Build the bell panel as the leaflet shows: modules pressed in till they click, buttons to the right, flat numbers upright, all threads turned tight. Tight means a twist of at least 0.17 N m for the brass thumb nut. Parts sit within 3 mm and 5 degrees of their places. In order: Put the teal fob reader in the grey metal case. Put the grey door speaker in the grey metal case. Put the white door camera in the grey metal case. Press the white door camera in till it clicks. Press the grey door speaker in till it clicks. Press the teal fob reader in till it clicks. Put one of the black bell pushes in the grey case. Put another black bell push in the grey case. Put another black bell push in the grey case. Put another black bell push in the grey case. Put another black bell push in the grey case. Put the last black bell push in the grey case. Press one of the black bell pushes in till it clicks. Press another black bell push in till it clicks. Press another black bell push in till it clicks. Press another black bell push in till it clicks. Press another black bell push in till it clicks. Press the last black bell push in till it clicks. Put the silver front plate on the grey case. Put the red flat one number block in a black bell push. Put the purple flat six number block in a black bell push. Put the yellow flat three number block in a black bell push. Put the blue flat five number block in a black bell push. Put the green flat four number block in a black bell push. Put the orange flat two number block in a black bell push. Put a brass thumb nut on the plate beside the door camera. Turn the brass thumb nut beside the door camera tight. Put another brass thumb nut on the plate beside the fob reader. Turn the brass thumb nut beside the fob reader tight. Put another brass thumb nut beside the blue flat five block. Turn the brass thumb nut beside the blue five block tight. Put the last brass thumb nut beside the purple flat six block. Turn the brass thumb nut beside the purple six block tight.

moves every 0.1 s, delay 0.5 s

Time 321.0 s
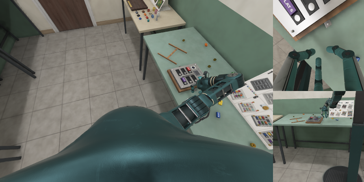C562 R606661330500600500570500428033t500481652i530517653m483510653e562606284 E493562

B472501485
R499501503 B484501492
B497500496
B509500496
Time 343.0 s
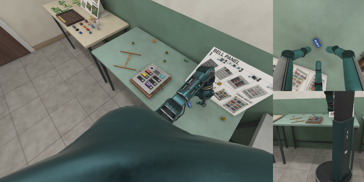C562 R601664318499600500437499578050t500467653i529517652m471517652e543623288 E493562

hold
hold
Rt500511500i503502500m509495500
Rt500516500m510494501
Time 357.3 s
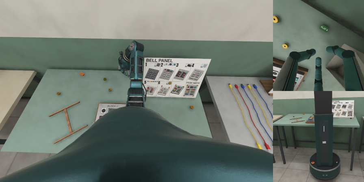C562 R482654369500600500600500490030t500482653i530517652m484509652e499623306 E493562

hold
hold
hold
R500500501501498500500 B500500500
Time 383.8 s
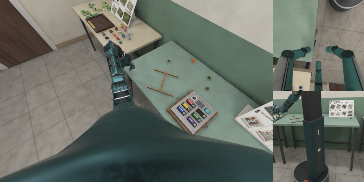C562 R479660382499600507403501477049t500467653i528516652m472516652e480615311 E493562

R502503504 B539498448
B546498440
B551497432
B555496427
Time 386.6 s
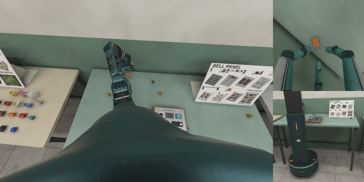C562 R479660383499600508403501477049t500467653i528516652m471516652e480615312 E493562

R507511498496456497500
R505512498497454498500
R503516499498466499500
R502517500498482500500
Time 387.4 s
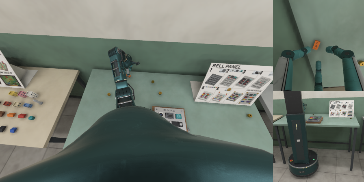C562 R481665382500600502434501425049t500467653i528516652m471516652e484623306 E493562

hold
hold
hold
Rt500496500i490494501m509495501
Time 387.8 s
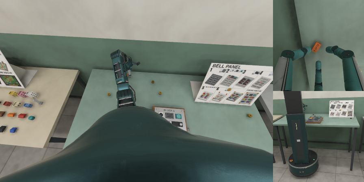C562 R481669382500600500442500419049t500467653i528516652m471516652e485624305 E493562

hold
Ri489494500m510494501
Ri492495499m509495499
hold
hold
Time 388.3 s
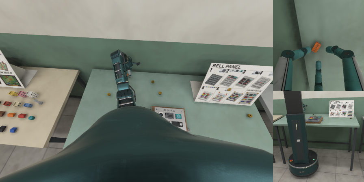C562 R481669382500600500442500419049t500467653i528516653m472516652e485624305 E493562

hold
hold
hold
R499507499
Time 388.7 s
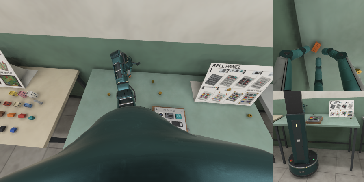C562 R481669382500600500442500419033t500463653i516509653m483510653e485624305 E493562

R497514498
R497518498
R499517499
R501514501
R502510502
hold
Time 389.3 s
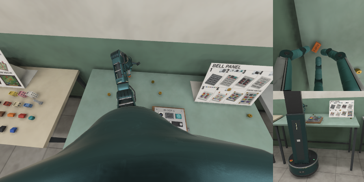C562 R481670382500600500442500419030t500463653i514508653m486508652e485625305 E493562

hold
R500500500
hold
hold
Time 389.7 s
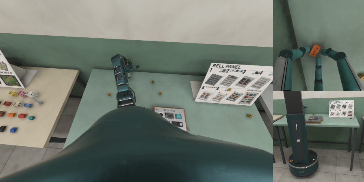C562 R480677381500600500442500419030t500463653i514508653m486508652e485626303 E493562

hold
Rt500514500
hold
hold
Rt500505499
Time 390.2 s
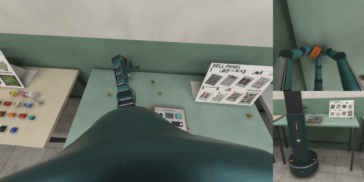C562 R481678382500600500442500419030t500463653i514508653m486508652e485626303 E493562

Rt500507498i499499500m501499500
Rt500509497m502499500
Rt500511496i498499499m503498500
Rt500513495i497498498m504498499
Rt500514495
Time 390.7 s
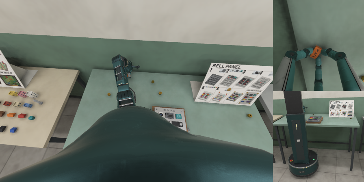C562 R481678382500600500442500419023t500474653i514508653m485508653e485626303 E493562

Ri496498498m505497498
hold
hold
R500489499
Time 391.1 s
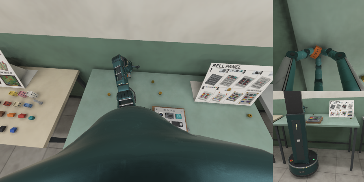C562 R481678382500600500442500419022t500475653i515508653m485508653e485626303 E493562

R501477499501501500500
R504462498501502500500
R512455494500504500500
R529462485498508499500
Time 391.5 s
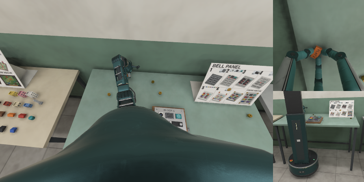C562 R481678382500600500442500419022t500476653i514508653m486508653e485626303 E493562

R547477476497513499500
R556491471497516500500
R558497470498517500500
R558500469499518500500
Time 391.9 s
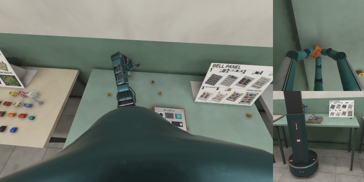C562 R481670381500600501440501420022t500476653i514508653m486508653e485625303 E493562

R557501468500519500500
R557503468500519499500
R557503468500519499500
R557502469500519500500
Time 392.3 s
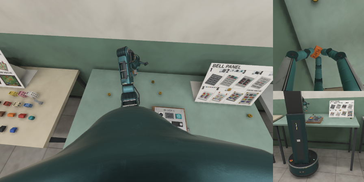C562 R498658373500600499428500430022t500476653i514508653m486508653e492628302 E493562

R556502469500519500500
R556502469500517499500
R556502469500516499500
R556502469499515499500
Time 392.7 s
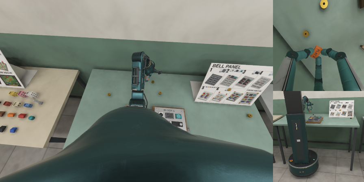C562 R521659360500600499413499451022t500476653i514508653m486508653e502634295 E493562

R553502471499513499500
R543501477500509499500
R530501484500505500500
R515500491
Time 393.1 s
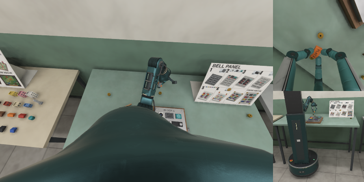C562 R545659347499600500403499476022t500476653i514508653m486508653e511636289 E493562

R504500497500501499500
hold
hold
hold
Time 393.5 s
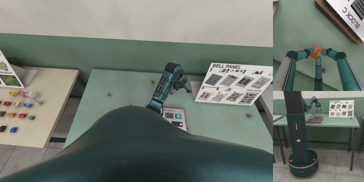C562 R566660335500600500400500494022t500476653i514508653m486508653e520636285 E493562

R500496500e500496500
R500490500e500490500
R500483500e500482500
R500477500e501478501
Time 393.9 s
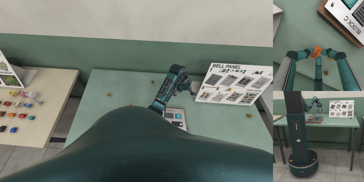C562 R570660333500600500400500497022t500476653i514508653m486508653e522636284 E493562

R500472500e502476503
R500474500e501477502
R500476500e501477501
R500478500e500478500
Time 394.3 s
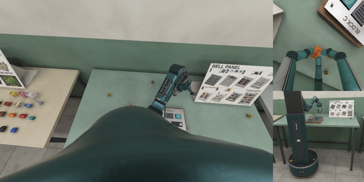C562 R570660333500600500400500497022t500476653i514508653m486508653e522636284 E493562

R500479500e500478500
R500478500e500478500
R500479500e500478500
R500478500e500478500
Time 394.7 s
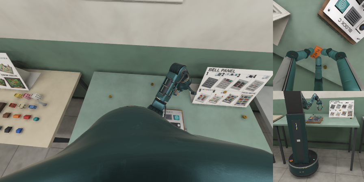C562 R570658333500600500400500497022t500476653i514508653m486508653e522636285 E493562

R500478500e500478500
R500478500e500478500
R500482500e499479499
R500488500e498483497
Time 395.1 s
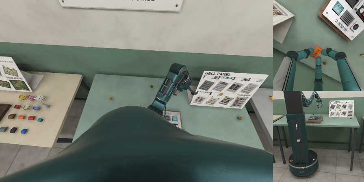C562 R570659333500600500400500497022t500476653i514508653m486508653e522636285 E493562

hold
hold
hold
R500499500
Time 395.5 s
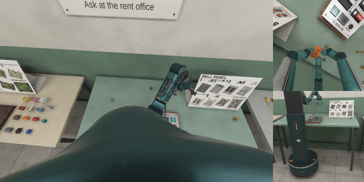C562 R570659333500600500400500497022t500476653i514508653m486508653e522636285 E493562

hold
B499500499
B495500492
B488500479
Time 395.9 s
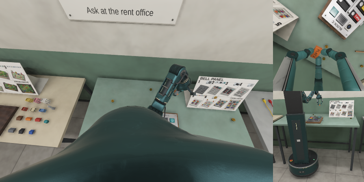C562 R570661333500600500400500497022t500476653i514508653m486508653e522636284 E493562

B480501464
B472501451
R502498495 B466502440
B461502431
